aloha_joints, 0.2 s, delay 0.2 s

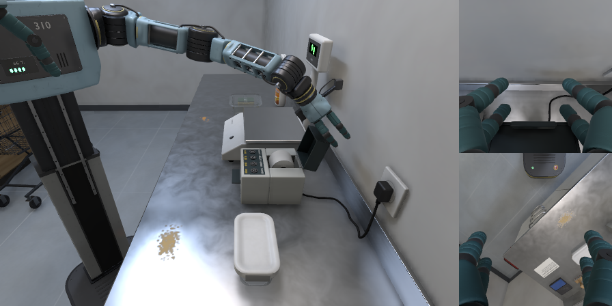R joints 123 30 -95 92 119 -100 -27, 443 -93 1348, 0 0 -100, 0 100 0, 112, tips 19 -66 131, 19 66 131, -19 66 131, -19 -66 131. L joints 75 44 -78 44 -134 55 -33, 691 546 1111, 48 48 -74, 70 -71 0, 63, tips 19 39 131, 19 -40 131, -19 -40 131, -19 40 131. Torso joints 880. Camera 953 -109 1440, -62 58 -52, 69 72 -1
[1.301, 0.771, -1.355, 0.766, -2.335, 0.956, -0.572, 0.56, 0.019, 0.039, 0.131, 0.019, -0.040, 0.131, -0.019, -0.040, 0.131, -0.019, 0.040, 0.131, 2.141, 0.521, -1.656, 1.603, 2.072, -1.752, -0.463, 1.00, 0.019, -0.066, 0.131, 0.019, 0.066, 0.131, -0.019, 0.066, 0.131, -0.019, -0.066, 0.131, 0.880]

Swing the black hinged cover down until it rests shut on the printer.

[1.304, 0.937, -1.321, 1.133, -2.213, 1.222, -0.513, 0.45, 0.019, 0.033, 0.131, 0.019, -0.033, 0.131, -0.019, -0.034, 0.131, -0.019, 0.035, 0.131, 2.140, 0.519, -1.657, 1.599, 2.071, -1.753, -0.465, 1.00, 0.019, -0.066, 0.131, 0.019, 0.066, 0.131, -0.019, 0.066, 0.131, -0.019, -0.066, 0.131, 0.880]
